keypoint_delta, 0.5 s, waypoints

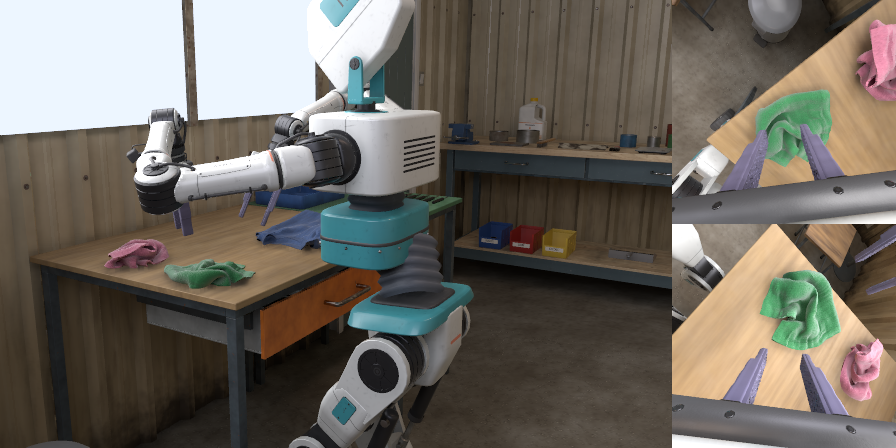R -222 367 1733, -37 91 -20, -93 -37 6, 51. L -371 356 1570, 8 99 15, -49 -9 87, 50. Base. Camera 1303, 0 22 98, 100 0 0

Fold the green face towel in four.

R484512481510499504520517539 L506500487489502492513497509 B500500500
